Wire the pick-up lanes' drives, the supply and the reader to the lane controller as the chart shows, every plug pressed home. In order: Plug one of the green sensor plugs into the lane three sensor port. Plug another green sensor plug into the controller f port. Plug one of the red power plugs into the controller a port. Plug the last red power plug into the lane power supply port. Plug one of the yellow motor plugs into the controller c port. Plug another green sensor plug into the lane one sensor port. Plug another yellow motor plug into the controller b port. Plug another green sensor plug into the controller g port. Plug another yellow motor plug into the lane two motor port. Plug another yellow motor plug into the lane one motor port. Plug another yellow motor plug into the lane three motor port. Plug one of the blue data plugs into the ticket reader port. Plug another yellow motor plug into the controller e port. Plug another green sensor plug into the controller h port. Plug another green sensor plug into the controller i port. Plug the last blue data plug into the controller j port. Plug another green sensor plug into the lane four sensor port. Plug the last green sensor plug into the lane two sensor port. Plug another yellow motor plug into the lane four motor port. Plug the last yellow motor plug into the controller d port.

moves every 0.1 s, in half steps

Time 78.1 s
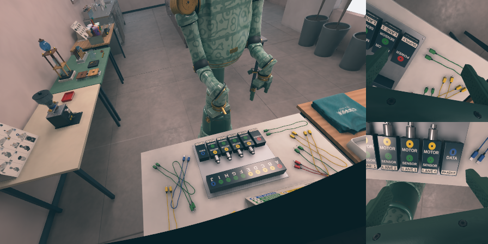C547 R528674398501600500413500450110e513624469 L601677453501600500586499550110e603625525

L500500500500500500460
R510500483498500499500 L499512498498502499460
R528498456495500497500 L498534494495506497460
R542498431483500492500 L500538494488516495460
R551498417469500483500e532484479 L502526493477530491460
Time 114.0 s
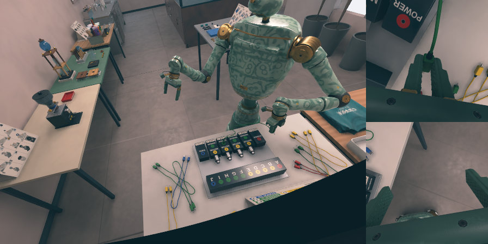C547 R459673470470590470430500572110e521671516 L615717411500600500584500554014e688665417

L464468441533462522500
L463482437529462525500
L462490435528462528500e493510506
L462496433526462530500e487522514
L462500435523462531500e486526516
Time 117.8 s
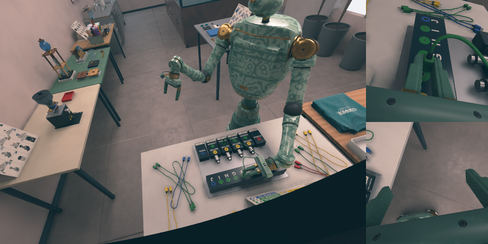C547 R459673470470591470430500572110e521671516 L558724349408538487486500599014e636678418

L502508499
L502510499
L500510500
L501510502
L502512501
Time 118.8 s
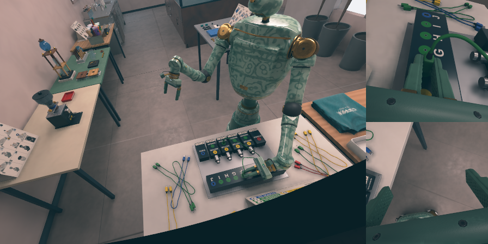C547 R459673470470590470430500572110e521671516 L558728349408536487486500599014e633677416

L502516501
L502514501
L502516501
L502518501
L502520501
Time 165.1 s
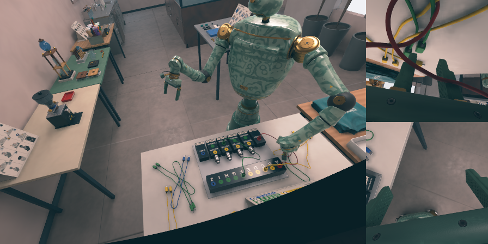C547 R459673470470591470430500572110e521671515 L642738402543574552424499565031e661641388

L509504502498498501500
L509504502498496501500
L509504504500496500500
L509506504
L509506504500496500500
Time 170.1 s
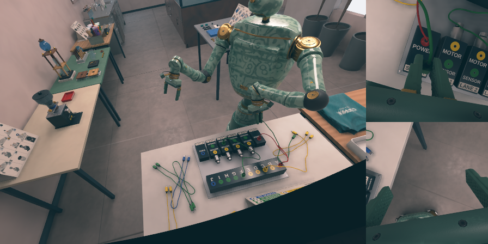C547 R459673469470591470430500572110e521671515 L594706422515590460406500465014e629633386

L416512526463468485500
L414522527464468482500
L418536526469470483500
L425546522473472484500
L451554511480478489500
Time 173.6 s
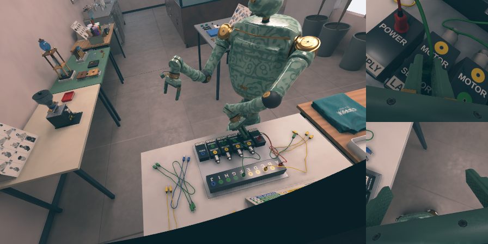C547 R459673470470590470430500572110e521671515 L580732416548567443423500436014e597649412

L501512502
L501514502
L500500500
L500500500502500501500
hold
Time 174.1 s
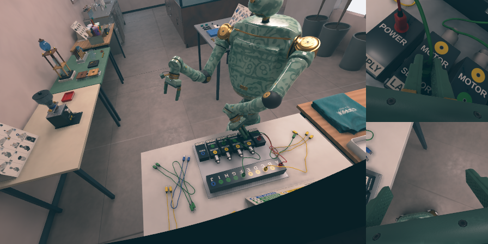C547 R459673469470591470430500572110e521671515 L580732416548567443423500436014e597649412

hold
hold
hold
L501500502501500502514
L501500502501500502512
hold
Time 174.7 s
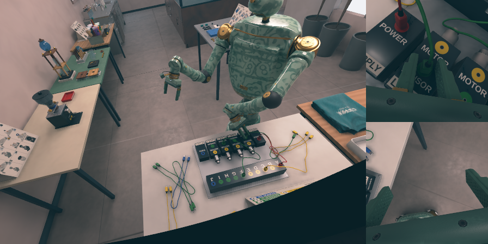C547 R459673470470591470430500572110e521671515 L580732416547568443423499436026e597649412

L500500500
L494486508
L478458526
L483436531507504504500
L513424519522508515500
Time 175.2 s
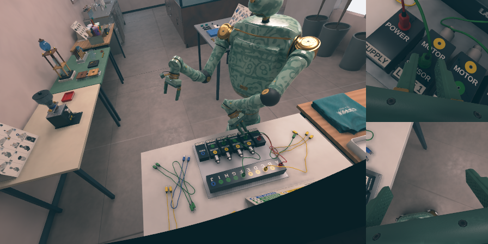C547 R459673470470591470430500572110e521671515 L577724420545570444422500437026e594643411

L546422502536512526500
L567432495541516529500
L580446496542516528500e666480409
L584464497544516526500e693496433
L590474495546516525500
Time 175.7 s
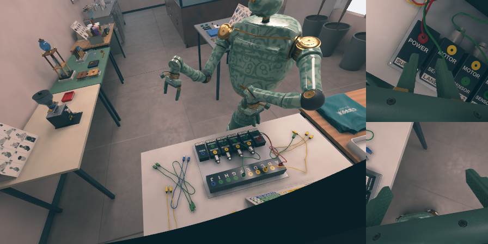C547 R459673470470591470430500572110e521671515 L595708420517594471414500449026e631633386

L594484494545518523500
L596492494545520521500
L597498493546520519500
L600498495546522519500
L600498495546522517500
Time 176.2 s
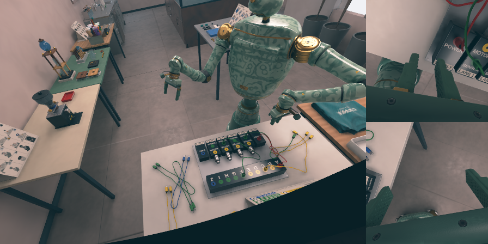C547 R459673470470590470430500572110e521671515 L621706419496599513406501467026e687623393

L608500493545524515500
L613500491544526511500
L617506490541526508500
L620518492539528506500
L616536493534528504500
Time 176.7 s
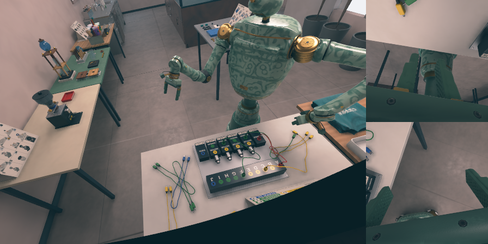C547 R459673470470590470430500572110e521671515 L653708416494585552401499490026e705612408

L606558493527528501500
L592580497520526499500
L577594501514524498500
L557594504508520498500
L536584509503516497500
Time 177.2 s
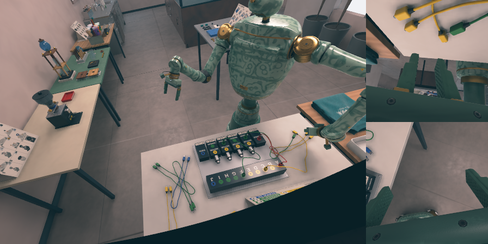C547 R459673469470591470430500572110e521671515 L676729415507574567401499511026e695623399

L520562511499512498500
L508528506
L501506504
hold
L500500500500500500500
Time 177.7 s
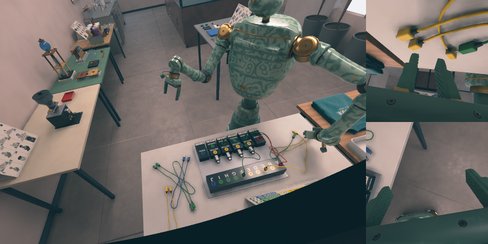C547 R459673470470590470430500572110e521671515 L678737417511574567401500516026e691629397

hold
hold
L498498501500514500500
L497498503500528500500
L497500503500538500500
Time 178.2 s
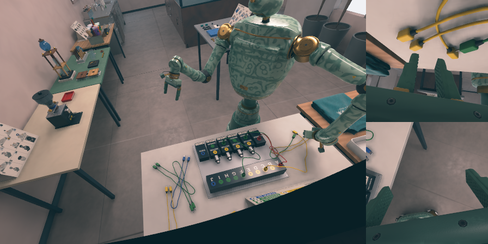C547 R459673470470590470430500572110e521671515 L678737417518574565404499527026e690630396

L499500502500544500500e480504489
L499498502498544501500
L497498503499540502500
L497498505500534500500
L496498507500524500500
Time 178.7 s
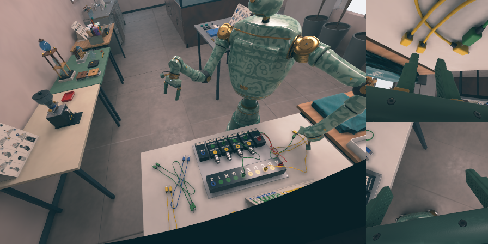C547 R459673470470590470430500572110e521671515 L677737418540574553421499561026e685631394

L495500505500512500500
hold
hold
L500498500500500500500
L504500501
L519512510500502500500
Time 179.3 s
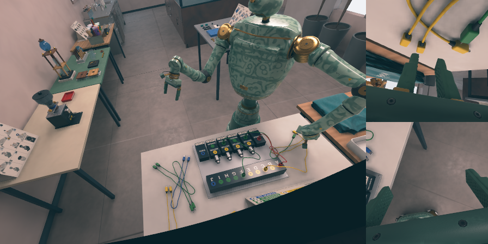C547 R459673470470591470430500572110e521671515 L677737418543574551424499565026e685632394

L534524518500504500500
L534530520500504500500
L528532520
L521530517500502500500
L514524513
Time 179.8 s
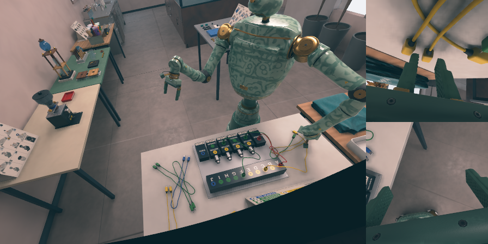C547 R458673470470591470430500572110e521671515 L684744422545574550426500567026e684636395

L513526511501500502475
hold
hold
hold
hold
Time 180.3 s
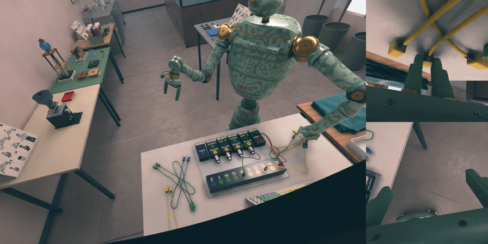C547 R458673470470591470430500572110e521671515 L685746424545574551426499567014e683638395

hold
hold
hold
L500468500495498503500
L492428494488494509500
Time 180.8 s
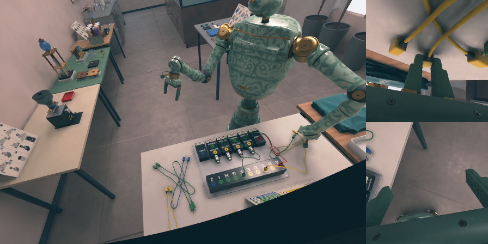C547 R459673469470591470430500572110e521671515 L685744424544575550426499567014e685635395

L466406480480486518500
L442402468471480524500
L425412459463476526500
L418426453460476527500
L415444450459476525500
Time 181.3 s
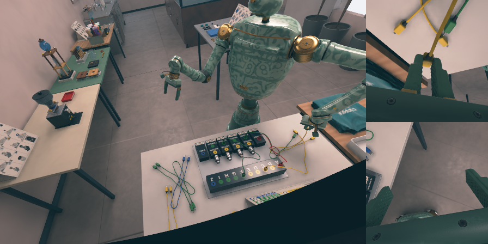C547 R459673470470590470430500572110e521671515 L669720415519594530415500553014e705613407

L410458447457474524500
L407472446454476522500
L407484446454476520500
L407492446453476518500
L407496444453476516500
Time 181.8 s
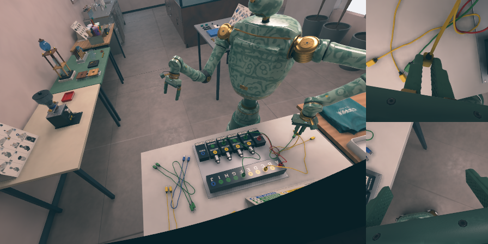C547 R459673470470590470430500572110e521671515 L647714401499600494406501534014e703614405

L407498444450476515500
L402498443450474513500
L400498441449474511500e393564439
L398498440448476507500
L395498437450478505500
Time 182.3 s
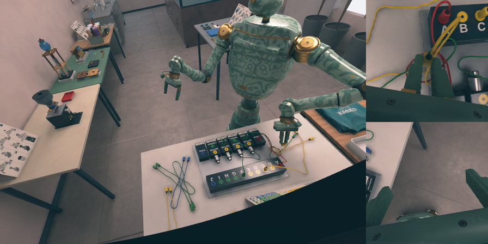C547 R459673470470591470430500572110e521671515 L619714384496584445400500508014e678631390

L401506439455478503500
L426520447467484500500
L453530456477490500500
L476520473
L494506491
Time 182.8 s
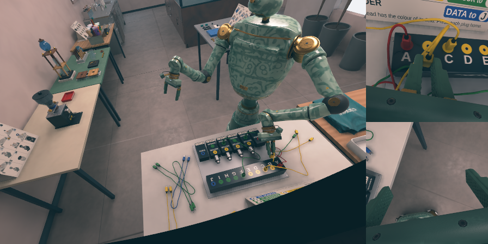C547 R459673469470591470430500572110e521671515 L602719371504566425400500495014e656644388

hold
hold
L498502476
L498506453499500498500
L501508448
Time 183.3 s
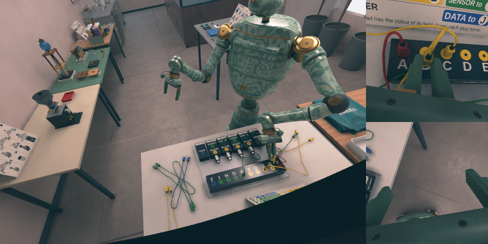C547 R459673470470590470430500572110e521671515 L601720365504566425400500495014e655643388

L501512454
L501518471502500499500
L501522487
L499516498
L500506500
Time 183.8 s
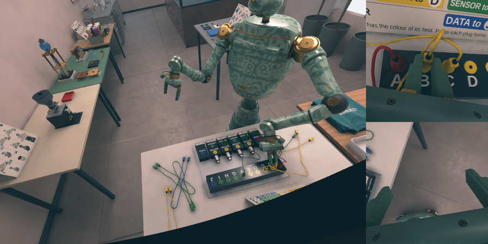C547 R459673470470591470430500572110e521671515 L601725358504567426400501495014e654643388

hold
hold
hold
L501502502
L502508501
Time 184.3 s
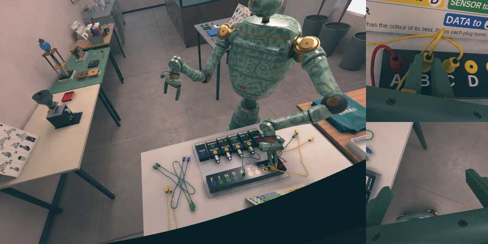C547 R459673470470591470430500572110e521671515 L601725359504567426400501495014e654643388

L502510501
L500512500
L500514500
L500514500e490502501
L500516500
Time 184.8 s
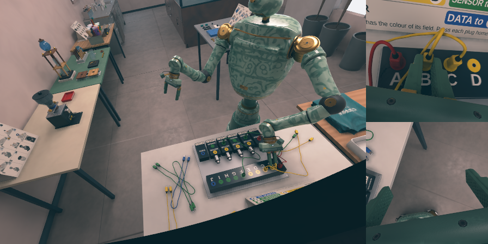C547 R459673470470590470430500572110e521671515 L601727359504566425400501495014e653644389

L500516500502500499500
L500514500
L500516500
L502520499
L499502498502500499500
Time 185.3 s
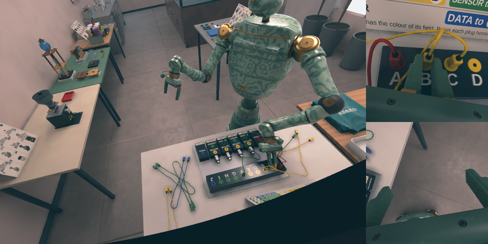C547 R459673470470590470430500572110e521671515 L602727359505565424400501495014e652645389

hold
hold
hold
hold
hold
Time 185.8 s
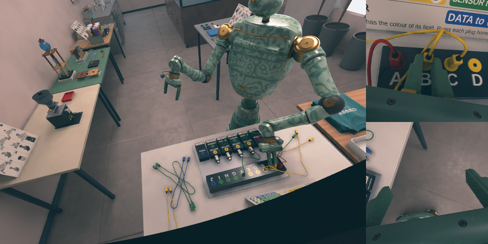C547 R459673470470590470430500572110e521671515 L601727359505566425400502495014e652645389

L499500498
hold
hold
hold
L500500500
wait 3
L500500500500500500515
L500500500500500500512
hold
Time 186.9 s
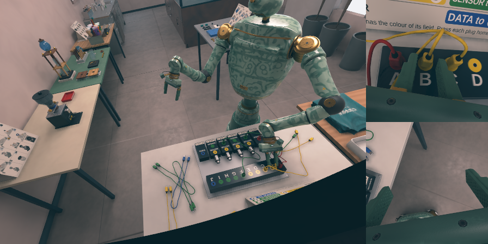C547 R459673470470591470430500572110e521671515 L601728359505566425400502495026e652645389

hold
L501496504
L500474523502500499500
L501446545504502501500
L518428553519508501500
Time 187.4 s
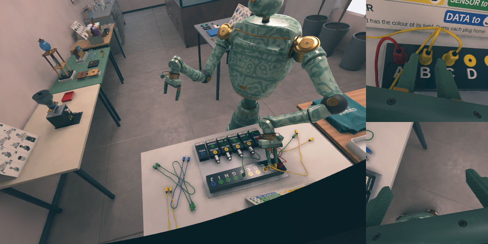C547 R459673469470591470430500572110e521671515 L601722364504567426400501496026e655643388

L541422553535516499500
L560436557545520499500
L569456559549520498500
L568470561550522495500
L568480563550522493500
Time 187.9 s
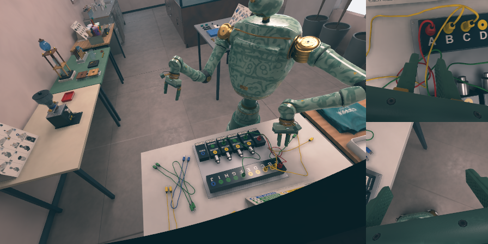C547 R459673470470590470430500572110e521671515 L617707380495591459401501514026e683624391

L568490561549522491500
L567496559551522489500
L565504560550522487500
L565512560550522485500
L565524558549522483500
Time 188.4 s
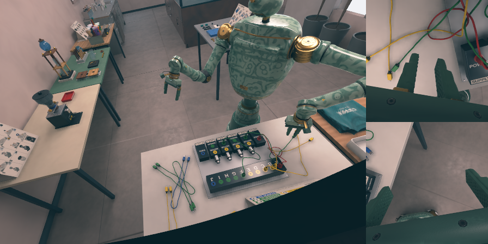C547 R459673470470590470430500572110e521671515 L635707396502600505406500535026e697617400

L562536554547522482500
L557550551546522478500
L551562547545522476500
L546572542543522476500e432546462
L542580541539520475500
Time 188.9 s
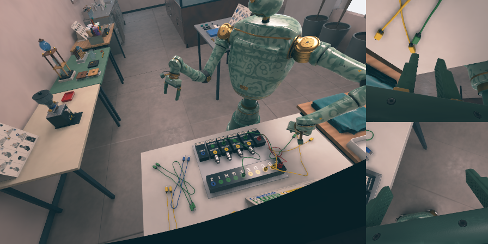C547 R459673470470591470430500572110e521671515 L650722410527586544416499554026e687625394

L533576531528516480500
L525568524521512484500
L512540515510506491500
L503512505501502498500
hold
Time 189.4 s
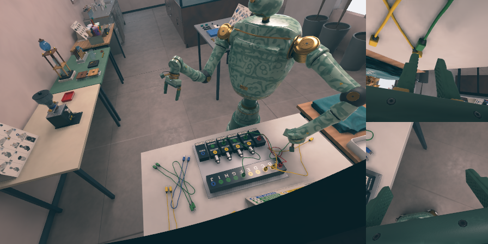C547 R459673469470591470430500572110e521671515 L655737415541573554421499561026e673637390

hold
L500500500
L502502501500502500500
L507504504500504500500
L510504506500504500500
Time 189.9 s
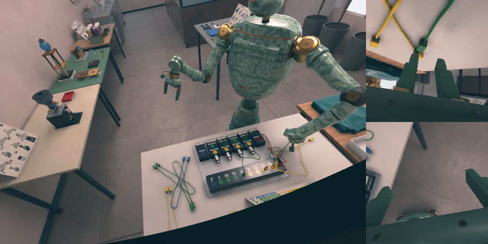C547 R459673470470591470430500572110e521671515 L656737416542573554422499563026e673637390

L510506506500504500500
L509506504500504500500
L507506504498504501500
L508506506498506501500
L508506506500506500500
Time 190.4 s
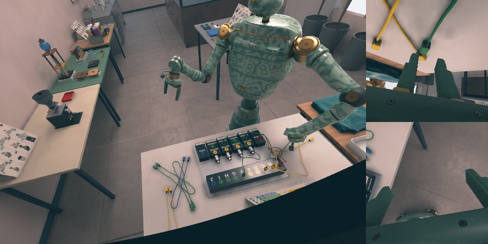C547 R459673470470591470430500572110e521671515 L658739417544574551425499566026e673638391

L507504504500506500500
L507506504500506500500
L507506504501504502500
L507506504501504502500
L508508506500506500500
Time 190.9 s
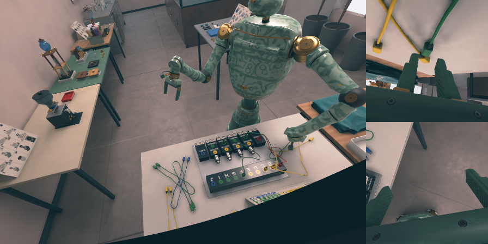C547 R459673470470591470430500572110e521671515 L660741418546574549428499570026e673639391

L508508506500506500500
L507506504500504500500
L505508505
L505508505498502501500
L507508504
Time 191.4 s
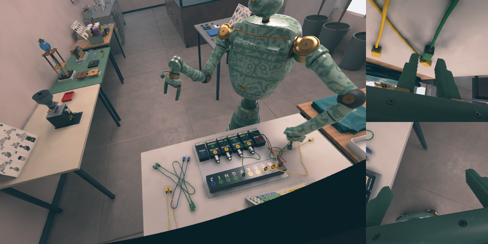C547 R459673470470591470430500572110e521671515 L662743419548574547431499572026e673641391

L505508505
L503506503
L503506503
L503506503
L503506503
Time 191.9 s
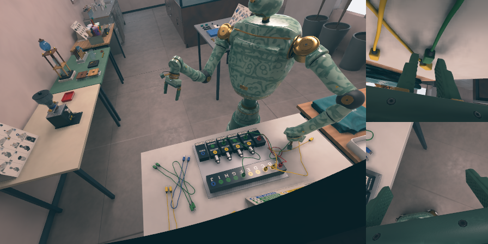C547 R459673470470591470430500572110e521671515 L663745420548574547431499572026e672642392

L503506503
L503506505
L505506505
L503504503
hold
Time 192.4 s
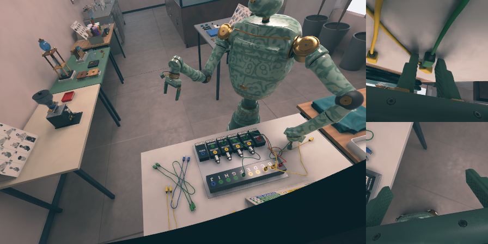C547 R459673470470591470430500572110e521671515 L664747421548574547431499572026e672643392

L500500500
L500500500500500500474
hold
hold
hold
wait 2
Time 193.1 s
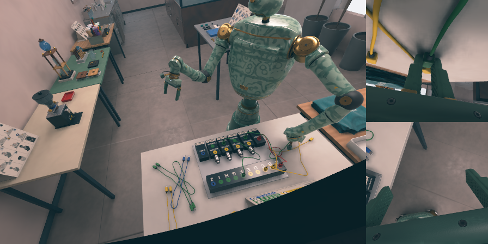C547 R459673470470591470430500572110e521671515 L664747421548574547431499573014e672643392

L498464499499500502500
L493426496495496505500
L481406490488492511500
L467398484483488515500
L453396477480484518500
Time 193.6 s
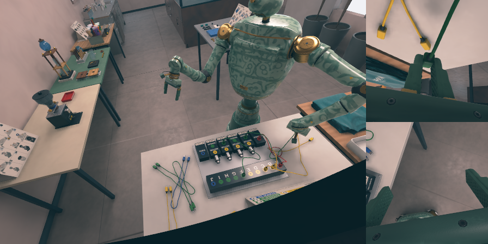C547 R459673470470590470430500572110e521671515 L660728419539582542427500569014e685629394

L443400473478484520500
L429414467474484521500
L417432460473482522500
L405454452470480520500
L396474449468480521500
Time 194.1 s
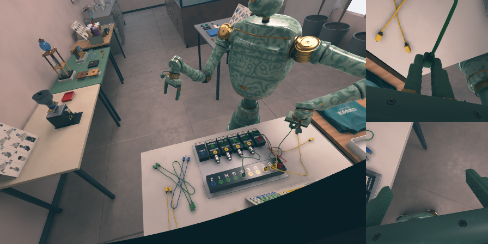C547 R459673470470590470430500572110e521671515 L639707409516596524417500556014e693619397

L391488446466480521500
L388496444464480522500e444512467
L391498446462480520500e435512465
L391498446459480519500
L391500446461480516500
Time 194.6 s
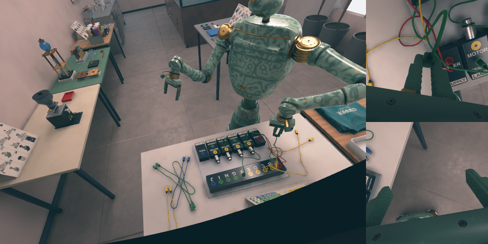C547 R459673470470591470430500572110e521671515 L610705394497600491408500539014e677623388

L391500446461480516500
L389498446460480514500
L391498448460480513500
L389500446459482511500
L389502446461482508500
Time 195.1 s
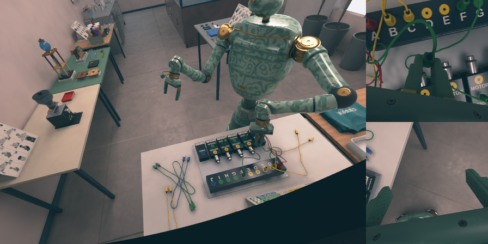C547 R459673470470591470430500572110e521671515 L580705379491589456402500521014e649631384

L391506446463482508500e380526515
L393512447465484507500
L401524451468486504500
L412536455472488503500
L438546460478492504500
